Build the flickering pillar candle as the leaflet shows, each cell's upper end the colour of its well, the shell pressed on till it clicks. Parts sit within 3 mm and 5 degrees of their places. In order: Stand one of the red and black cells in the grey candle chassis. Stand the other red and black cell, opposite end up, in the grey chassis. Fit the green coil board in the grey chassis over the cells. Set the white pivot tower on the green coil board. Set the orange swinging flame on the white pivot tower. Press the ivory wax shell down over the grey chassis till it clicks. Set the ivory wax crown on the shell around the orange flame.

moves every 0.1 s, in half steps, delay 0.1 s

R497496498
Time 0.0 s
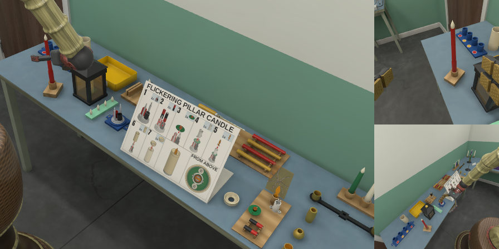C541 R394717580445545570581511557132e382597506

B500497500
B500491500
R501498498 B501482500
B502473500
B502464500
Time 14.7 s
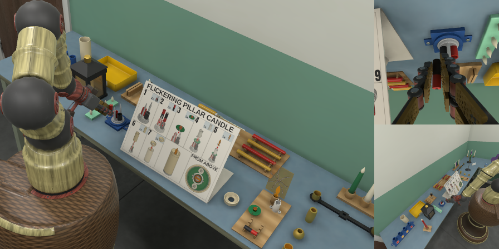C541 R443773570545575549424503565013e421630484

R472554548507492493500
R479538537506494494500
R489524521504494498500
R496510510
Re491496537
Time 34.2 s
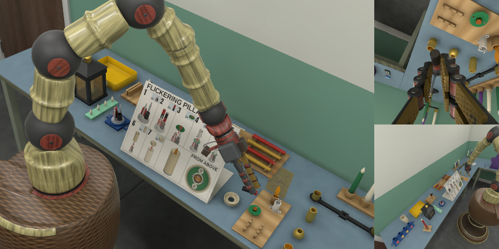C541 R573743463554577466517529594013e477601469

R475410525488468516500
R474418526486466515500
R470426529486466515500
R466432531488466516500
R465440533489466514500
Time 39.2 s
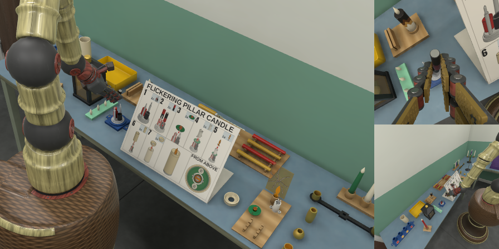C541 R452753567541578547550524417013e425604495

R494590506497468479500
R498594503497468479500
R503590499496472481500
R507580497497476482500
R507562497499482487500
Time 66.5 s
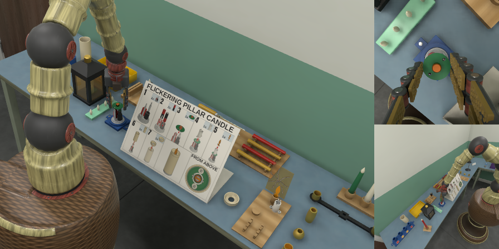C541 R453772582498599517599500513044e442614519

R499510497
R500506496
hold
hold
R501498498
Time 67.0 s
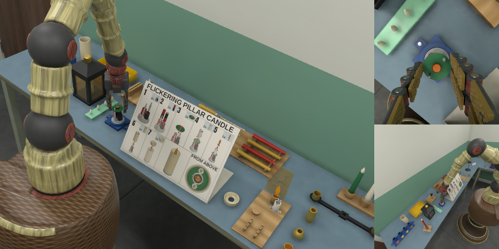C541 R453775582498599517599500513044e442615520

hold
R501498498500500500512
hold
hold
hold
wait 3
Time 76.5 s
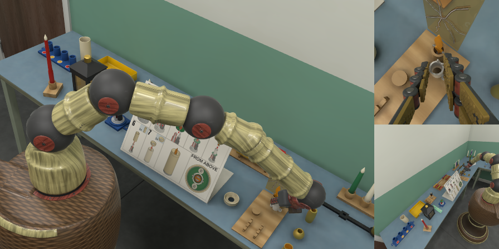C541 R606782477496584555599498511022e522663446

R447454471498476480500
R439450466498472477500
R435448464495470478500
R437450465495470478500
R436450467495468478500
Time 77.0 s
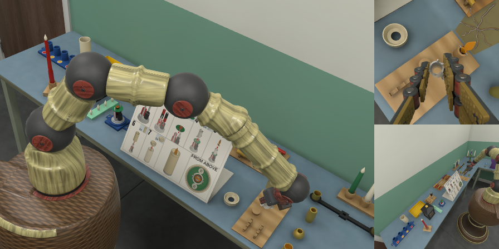C541 R589768467501586552590476537022e508645443

R437450465495468478500
R435450464495468478500
R435450464494468480500
R436450467494470480500
R438450468494468480500
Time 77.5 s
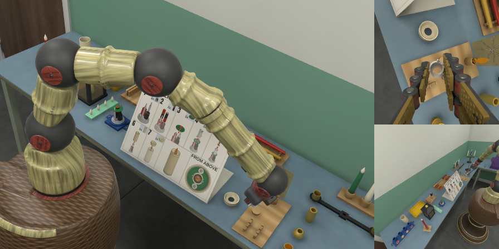C541 R574757459505587549571463559022e491629441

R438454471494468480500
R441456477494468480500
R442458483493468481500
R444460488493468481500
R445462494493468481500
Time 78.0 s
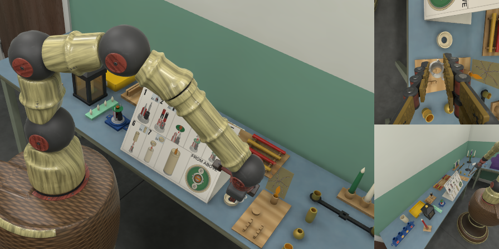C541 R558746454509589545543455579022e473618442

R446464496493468481500
R448466500491468480500
R448468503491468480500
R449470506493468481500
R450470509493468481500
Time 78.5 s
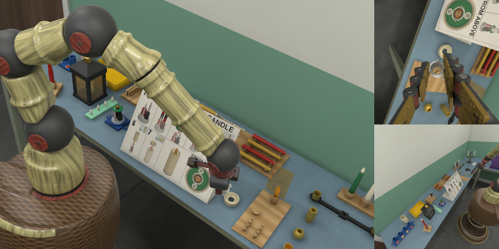C541 R545738454513590542510457590022e456611446

R451472514491468480500
R452472517490468482500
R452474520490468482500
R454476521490468482500
R498498499500500500500
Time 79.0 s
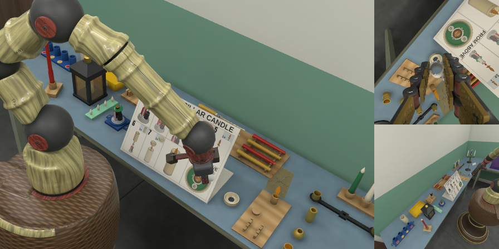C541 R534733458517591539483464592022e442608450

hold
hold
hold
R498492499
hold
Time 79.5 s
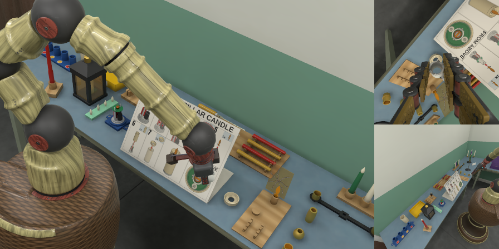C541 R534734458516591539483464592022e442608450

R514492497
R533494492
R554494496501498498500
R573490504498494496500
R582480523495488492500
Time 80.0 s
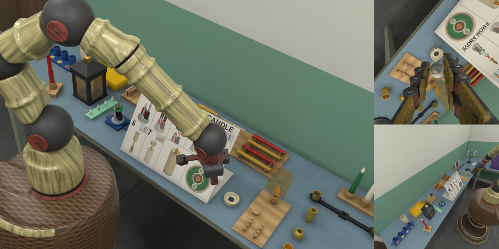C541 R546733458516591539480464591022e451610449

R582470547492480486500
R574462566491474480500
R565456577491470480500
R556456580491470480500
R550454581489468479500
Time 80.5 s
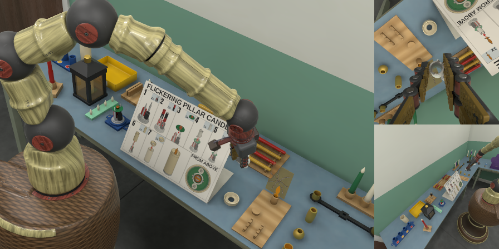C541 R565724475520591535455477586022e460610453

R545454583489468479500
R538456583490468482500
R527460581490468482500
R517462579487468483500
R503464575487468483500
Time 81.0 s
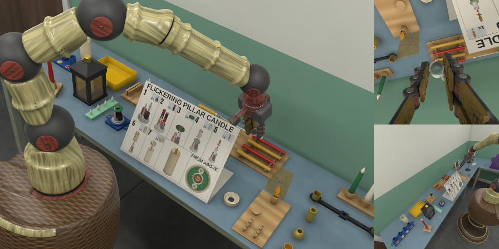C541 R575714497525592531429495570022e463609460

R491464575487468483500
R479470572489468484500
R469470568489468484500
R460474567486468484500
R453476567485470486500
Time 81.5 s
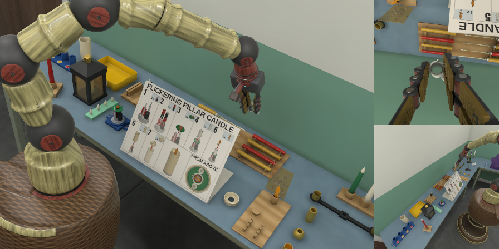C541 R570707516530591528412515545022e456607464

R445478565487470487500
R439480563487468487500
R430480562485468486500
R424482561485468486500
R418482559484468488500
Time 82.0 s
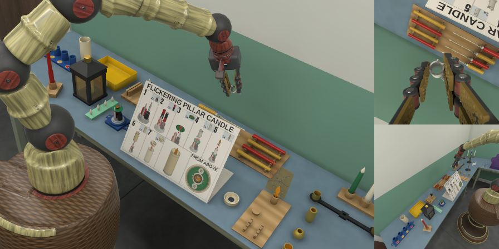C541 R553702534535591524406532515022e445604466

R413484559484468488500
R409486558484468488500
R405488556483470489500
R405488554485470490500
R403490552485470490500
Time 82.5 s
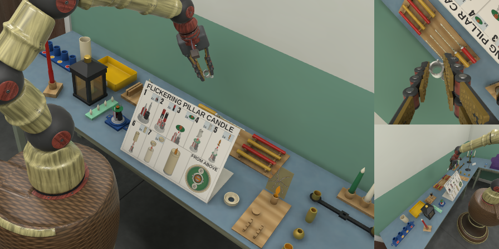C541 R529699550539590520411543483022e435602463

R403494550485470490500
R403496550482470491500
R401502549482470491500
R404508548482470491500
R406514545482468491500
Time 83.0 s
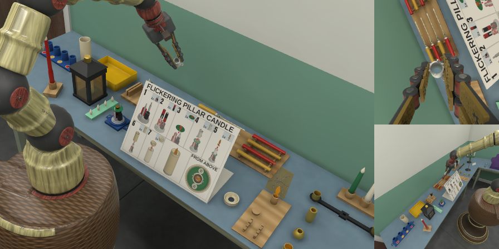C541 R501700565544588517427546449022e430601463

R409520540481468493500
R413526537481470493500
R416530537480470490500
R419538532479468492500
R423544529481468493500
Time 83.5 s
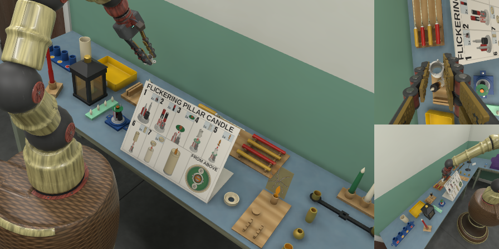C541 R480708574548587513447540425022e429603471

R426550527481470493500
R430558522479470492500
R433566520478470493500
R438572516478470493500
R442578513478470493500
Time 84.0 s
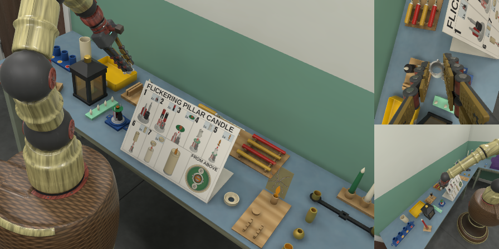C541 R459727581552585509476524406022e426608486

R444586510478470493500
R450592504480472494500
R455596500480472494500
R463592498482474495500
R470584495484478495500
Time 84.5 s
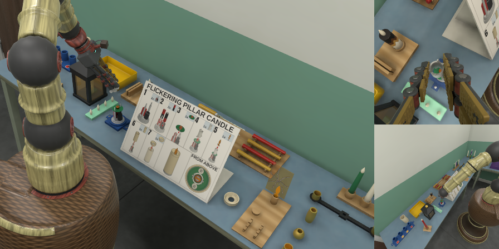C541 R448750583555583506500507400022e419619504

R480566494488484497500
R487546494491488499500
R493524496
R498506496500498500500
hold
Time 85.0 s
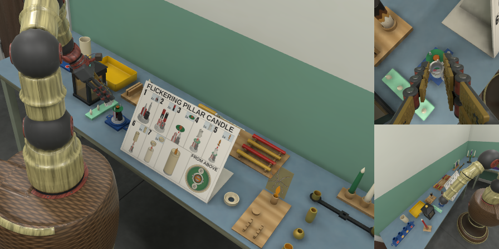C541 R444761582556583505509500400022e417625510

R501496498
hold
hold
hold
R505496496
hold
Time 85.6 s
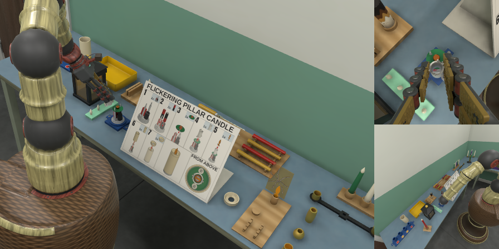C541 R444761582556582505509500400022e417625510

hold
hold
R518500502500502500500
R534502502500504500500
R537502502502506501500
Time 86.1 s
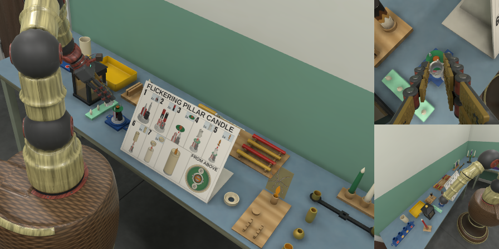C541 R447762583556582504508500400022e418626511

R528502501502504501500
R519502500
R510502499500502500500
R506506499
R504510498
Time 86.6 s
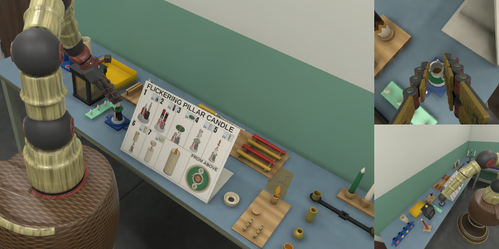C541 R452763583556583503505500400022e420627513

R502512497
R499510497
R499508497
R501504498
R502502497
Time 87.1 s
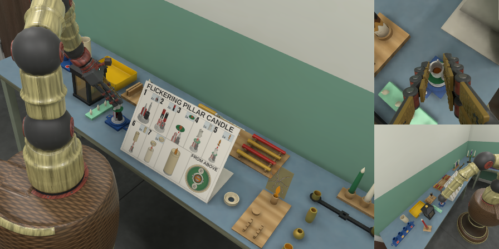C541 R452767583556583503504500400022e420629514

hold
hold
hold
R501496498500500500511
hold
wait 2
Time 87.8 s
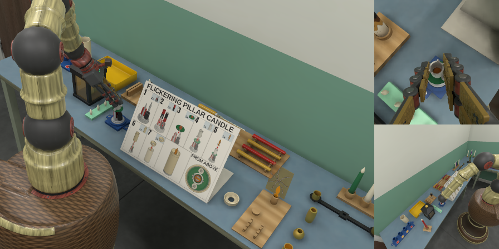C541 R452767583556583503504500400022e420629514

hold
hold
R493488496
R483470494
R480460494
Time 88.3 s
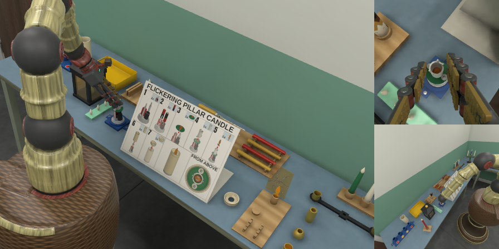C541 R451765583556583503505500400033e419627513

R487460494
R504452490497500505493
R520432484494500510500
R529412476491498514500
R533400466492496516500
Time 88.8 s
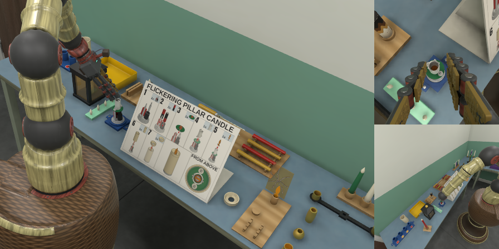C541 R452749580551586500506497400033e422616504

R533396462494494517500
R533396459494492520500
R545406462498490518500
R568418472503490511500
R588436477505492503500e519480448
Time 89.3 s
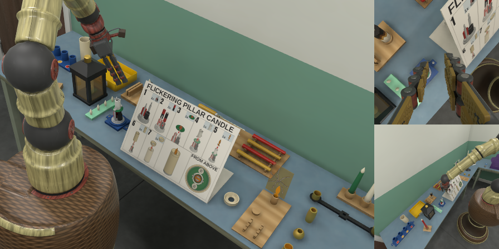C541 R461727571537593502514497401026e429601483

R601450483507496497500e516490463
R607464480507498493500e516496475
R611470482507498488500e516496482
R612476480507498485500
R613478479508500484500
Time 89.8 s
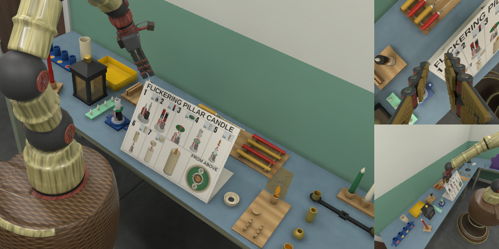C541 R489716567540591510518502402026e433599475

R611482473506500483500
R611486470503500483500
R610488468503500483500
R609490465505500482500
R608492459503498481500
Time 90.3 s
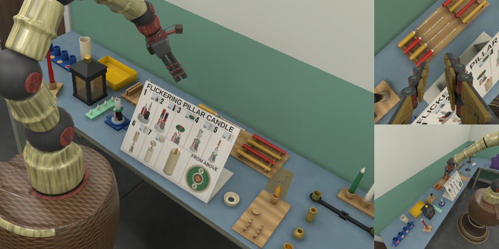C541 R518713560552584514519505402026e438600473

R606494456502498482500
R604498452501498484500
R601500448499498483500
R597504443499496483500
R595508439500496486500
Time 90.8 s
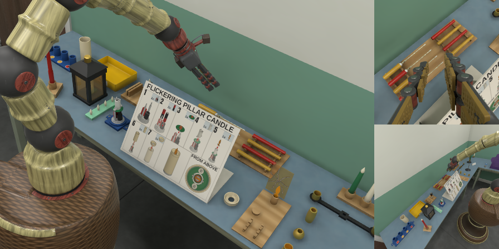C541 R549713546564575516523502403026e444603472

R591512434499494487500
R586518431497492489500
R581522428496492491500
R577528426497490493500
R572534423496488495500
